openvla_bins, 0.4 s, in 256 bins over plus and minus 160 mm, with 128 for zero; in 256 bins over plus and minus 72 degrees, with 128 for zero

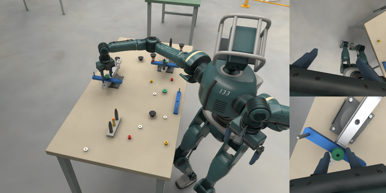R -250 -133 1558, -1 74 68, 84 -36 41, 46. L 347 193 865, -1 74 67, -53 -57 63, 110. Base. Camera 1065, 1 -74 -67

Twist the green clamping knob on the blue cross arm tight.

128 128 128 129 69 74 106 128 128 128 128 128 128 255 128 128 128
